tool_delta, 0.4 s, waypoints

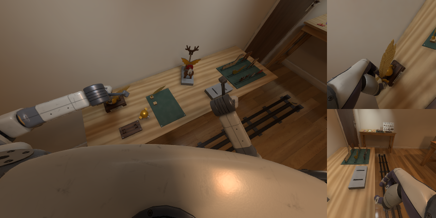R 323 521 333, -3 85 53, 100 0 7, 18, tips 16 23 124, 16 67 125, 6 44 74, -10 40 65, -22 39 59. L -303 533 338, -22 97 -4, 23 1 -97, 0, tips 15 -36 124, 16 -58 125, 7 -45 63, -10 -43 56, -22 -41 51. Base. Head 3 62. Camera 718, 0 88 47, 100 0 0

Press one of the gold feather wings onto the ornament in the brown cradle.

R481399523514504480501t499500500i499505501m500500501r500500500l500500500 L482480492500499502500t501488496i502511497m500500500r500500500l500500500 B500500500 E499499
